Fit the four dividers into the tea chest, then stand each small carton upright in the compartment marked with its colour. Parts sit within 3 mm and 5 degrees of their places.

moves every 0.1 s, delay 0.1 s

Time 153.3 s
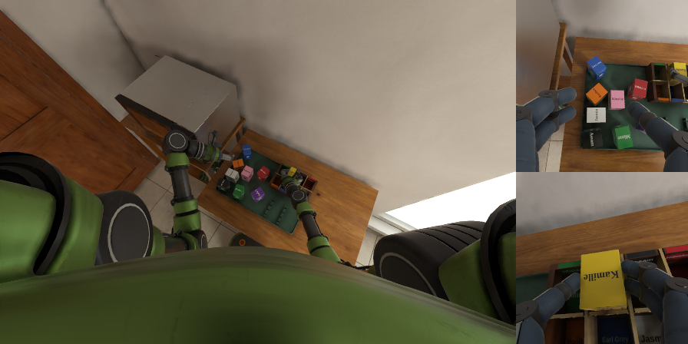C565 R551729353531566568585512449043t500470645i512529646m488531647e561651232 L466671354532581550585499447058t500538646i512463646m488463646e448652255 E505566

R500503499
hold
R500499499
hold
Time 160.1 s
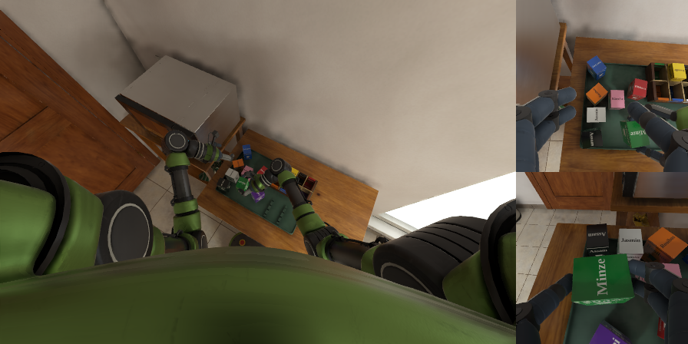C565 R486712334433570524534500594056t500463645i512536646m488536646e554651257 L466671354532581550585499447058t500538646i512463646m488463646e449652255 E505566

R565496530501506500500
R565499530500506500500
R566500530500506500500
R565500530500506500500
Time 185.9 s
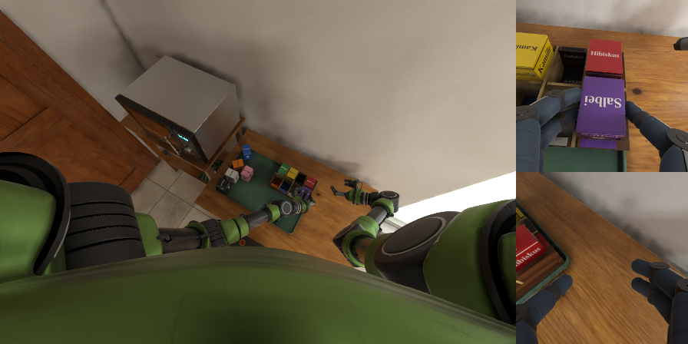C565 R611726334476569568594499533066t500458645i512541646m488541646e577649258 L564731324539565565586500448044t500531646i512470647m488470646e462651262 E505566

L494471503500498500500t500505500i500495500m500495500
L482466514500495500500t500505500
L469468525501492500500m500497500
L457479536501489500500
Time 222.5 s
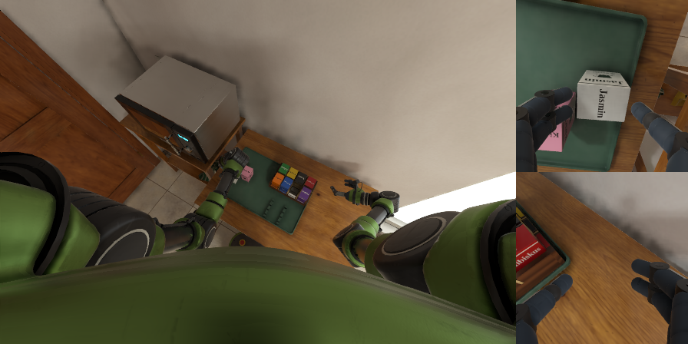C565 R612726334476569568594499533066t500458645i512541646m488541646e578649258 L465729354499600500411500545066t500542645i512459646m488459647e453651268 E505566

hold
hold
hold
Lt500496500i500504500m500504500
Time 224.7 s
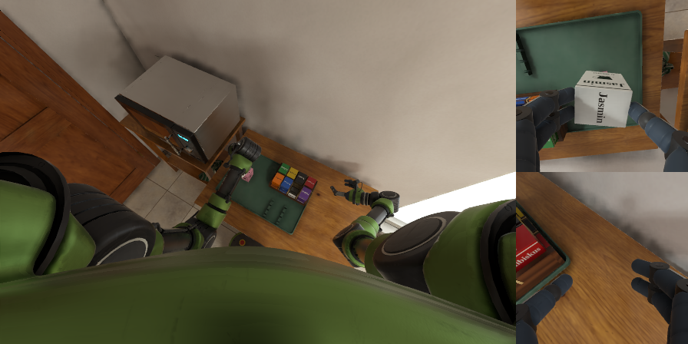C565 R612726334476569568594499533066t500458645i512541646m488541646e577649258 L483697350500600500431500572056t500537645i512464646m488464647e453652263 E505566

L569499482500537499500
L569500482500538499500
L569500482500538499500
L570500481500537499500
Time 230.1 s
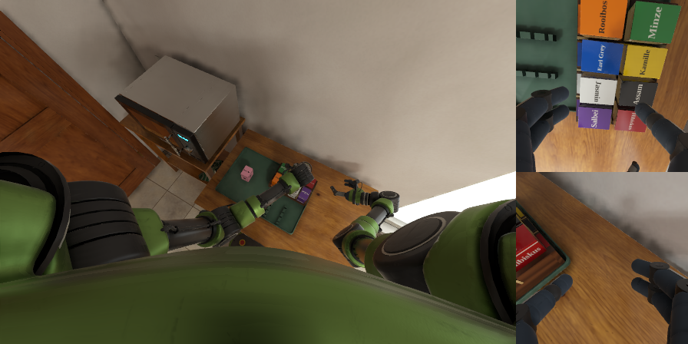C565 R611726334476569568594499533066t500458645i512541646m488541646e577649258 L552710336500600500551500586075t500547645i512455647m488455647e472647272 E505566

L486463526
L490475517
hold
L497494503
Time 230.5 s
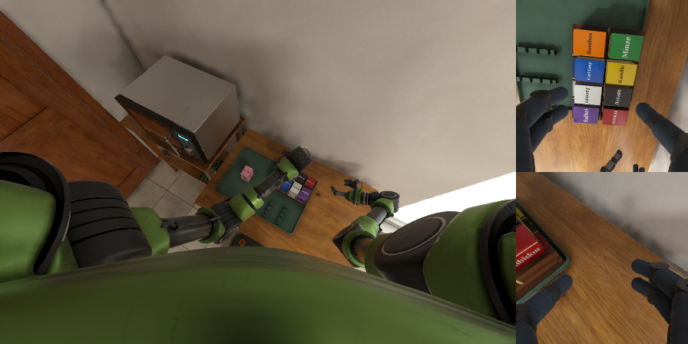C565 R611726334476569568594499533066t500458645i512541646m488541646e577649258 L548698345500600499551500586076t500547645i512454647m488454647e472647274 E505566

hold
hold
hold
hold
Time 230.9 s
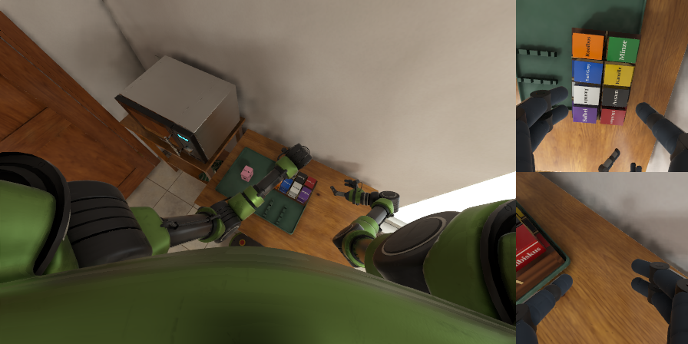C565 R611726334476569568594499533066t500458645i512541646m488541646e577649258 L547697346500600499551501586076t500547645i512454647m488454647e472647275 E505566

hold
hold
hold
hold
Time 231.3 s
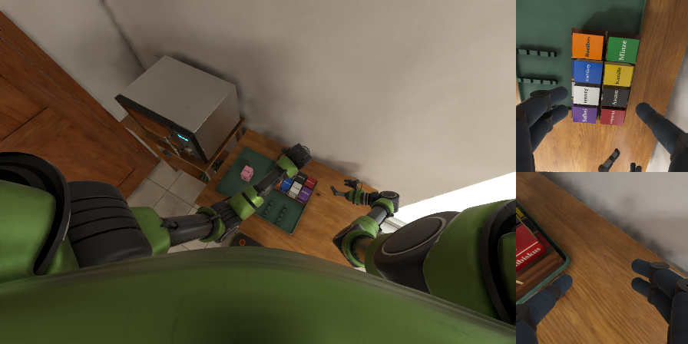C565 R611726334476569568594499533066t500458645i512541646m488541646e577649258 L547697346500600499551501586076t500547645i512454647m488454647e472647275 E505566

hold
hold
hold
hold
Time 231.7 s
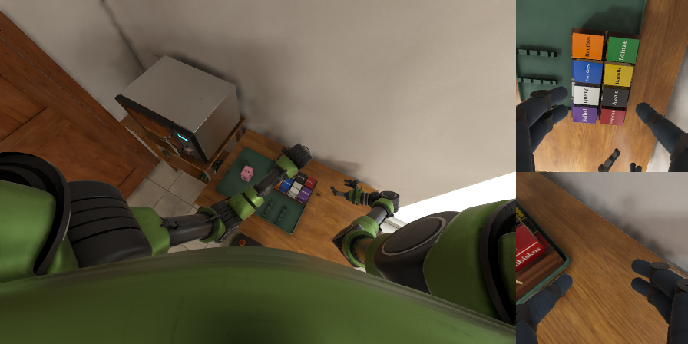C565 R611726334476569568594499533066t500458645i512541646m488541646e577649258 L547697346500600499551501586076t500547645i512454647m488454647e472647275 E505566

done
